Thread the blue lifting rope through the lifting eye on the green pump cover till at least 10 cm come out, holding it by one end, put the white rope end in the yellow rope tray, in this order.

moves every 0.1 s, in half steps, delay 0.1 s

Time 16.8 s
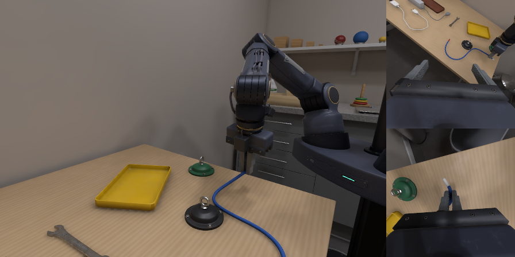C514 R539563391505597523580510441006e560477446 L576524312423562516508485598110e667440344

R465486548520410500500
R471488546519410501500e503488517
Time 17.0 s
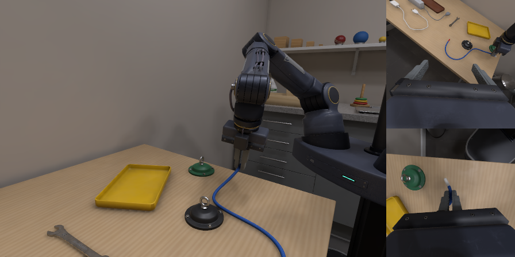C514 R535562396496595530595513471006e560476447 L576524312423562516508485598110e667440344

R479490542518412503500e504484525
R485494541522414501500e505484524
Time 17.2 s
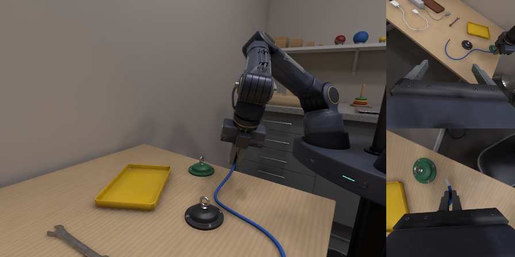C514 R532561400485593533599514503006e560475450 L576524312423562516508485598110e667439344

R486500539524416500500
R487508535528422498500
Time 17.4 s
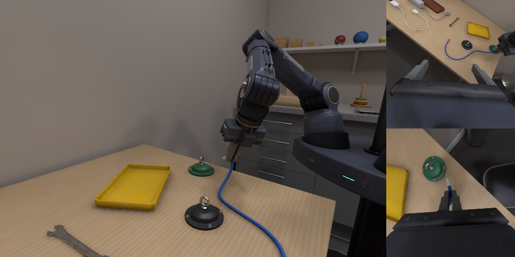C514 R531561404475590535593513534006e561473452 L576524312423562516508485598110e667439344

R485514531530424500500
R486516522528436498500
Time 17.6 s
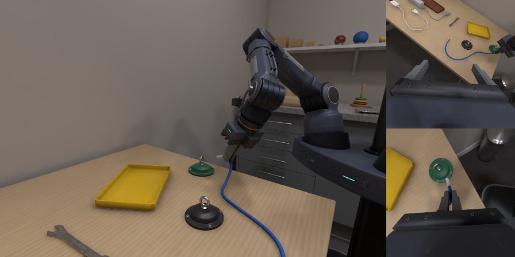C514 R529563408465586537580507559006e561472452 L576524312423562516508485598110e667439344

R485518517527446497500
R485522514521464498500e491516496
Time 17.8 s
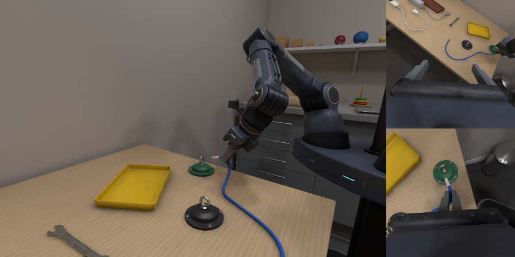C514 R527565409458583537566500575006e561473452 L576524312423562516508485598110e667439344

R485526514513478499500
R490516510504490501500
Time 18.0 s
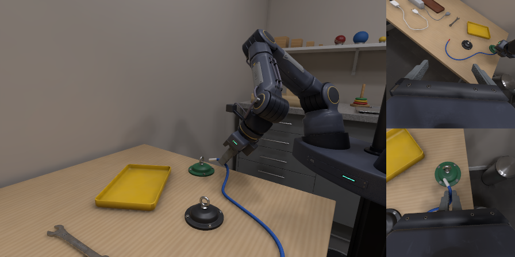C514 R525568411455581538560495580006e560475452 L576524312423562516508485598110e667440344

hold
hold
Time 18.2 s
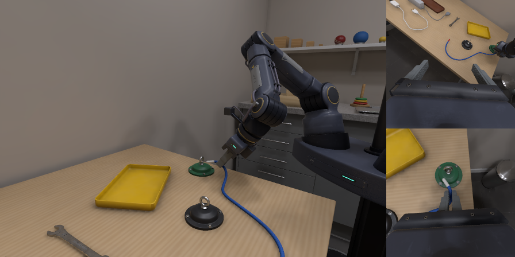C514 R525568411454581537558495581006e560475452 L576524312423562516508485598110e668440344

hold
R498500516
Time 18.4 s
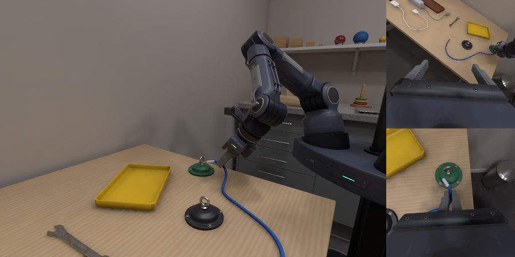C514 R525568411454581537558495581006e560475452 L576524312423562516508485598110e668440344

R494500528
R492500534
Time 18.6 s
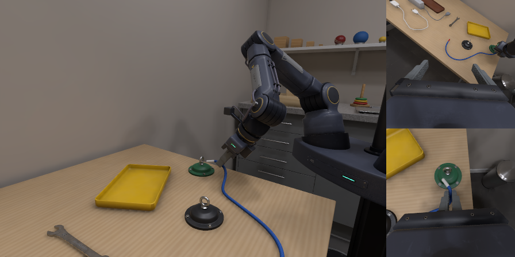C514 R524568413454581537558495581006e560474454 L576524312423562516508485598110e668440344

R490500530
R487500521
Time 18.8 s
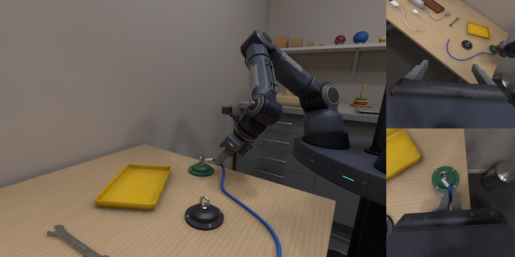C514 R523569417454581537558495581006e560473456 L576524312423562516508485598110e668440344

R485500511
R481500506
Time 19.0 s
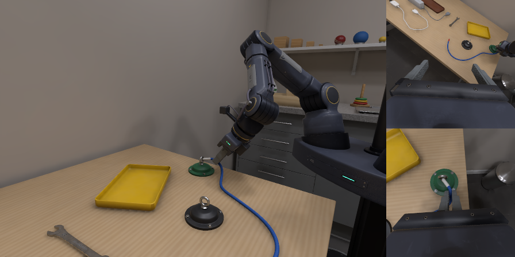C514 R521569418454581538558495581006e560474457 L576524312423562516508485598110e668440344

R479500505497500498500
R476500505495500494500
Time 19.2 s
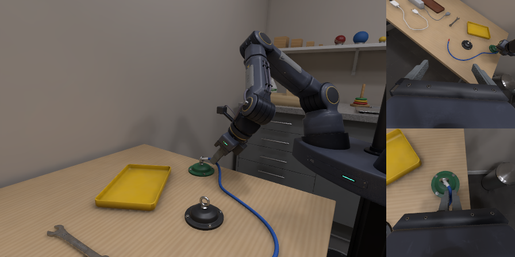C514 R519569418455581537558495581006e559474458 L576524312423562516508485598110e668440344

R475498504493500492500
R480500503490498490500
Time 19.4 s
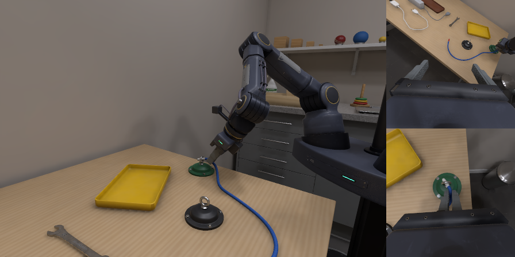C514 R516569418458583535558495581006e559475459 L576524312423562516508485598110e668440344

R487500501486498485500
R490498503483500480500
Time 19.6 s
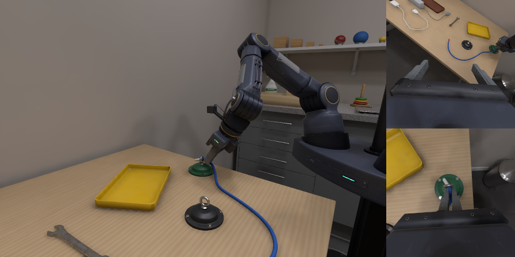C514 R515569418462587531557496582006e558475462 L576524312423562516508485598110e668440344

R494498501479500477500
R496496502481500481500
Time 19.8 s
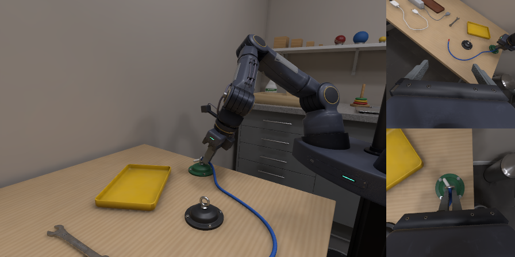C514 R514569418469592525557497582006e558476467 L576524312423562516508485598110e668440344

R497496500485500487500
hold
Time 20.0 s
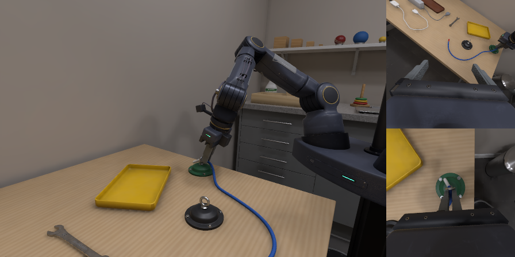C514 R513569418474595520557499582006e558476470 L576524312423562516508485598110e668440344

hold
R502498501500500500500
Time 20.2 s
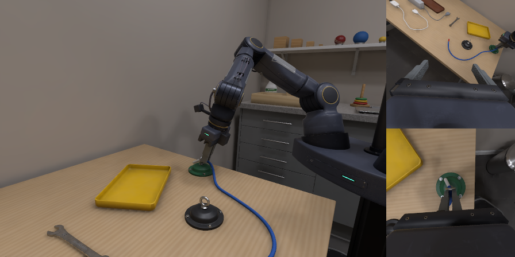C514 R513569418475595519557499582006e558477470 L576524312423562516508485599110e668440344

hold
R502500501500500500522
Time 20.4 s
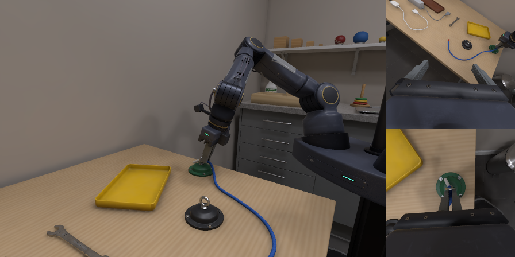C514 R513569418475595519557499582006e558477470 L576524312423562516508485599110e668440344

hold
hold
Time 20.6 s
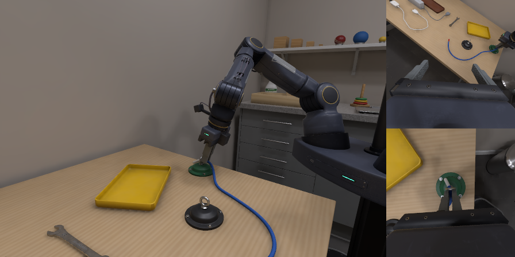C514 R513569418475595519557499582006e558477470 L576524312423562516508485599110e668440344

hold
hold
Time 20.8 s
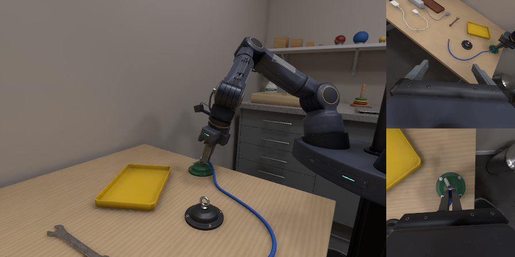C514 R513569418475595519557499582018e558477470 L576524312423562516508485599110e668440344

hold
R502496501
